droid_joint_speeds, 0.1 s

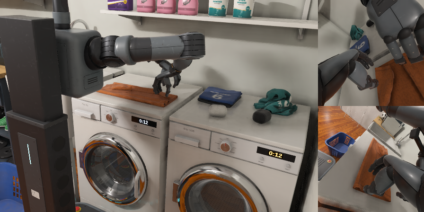R joints 60 91 -69 120 124 -49 -56, 476 -224 73, 0 3 -100, 14 99 3, 45, tips 17 16 124, 26 77 125, 6 77 125, -15 78 121. L joints 71 6 -55 64 68 -61 -18, 609 -199 81, 7 2 -100, -19 98 1, 44, tips 17 -16 123, 26 -77 124, 6 -77 125, -15 -78 121. Torso joints 642. Base. Camera -765 -881 547, 82 44 -36, 49 -87 3

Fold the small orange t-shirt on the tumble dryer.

[0.38, -0.10, -0.38, -0.20, 0.34, -0.19, -0.59, 0.53, 0.000, 0.000, 0.000, 0.000, 0.000, 0.000, 0.000, 0.000, 0.000, 0.000, 0.000, 0.000, 0.34, -0.42, 0.12, -0.90, 0.44, -0.07, -0.81, 0.54, 0.000, 0.000, 0.000, 0.000, 0.000, 0.000, 0.000, 0.000, 0.000, 0.000, 0.000, 0.000, -0.065, 0.000, 0.000, 0.00]
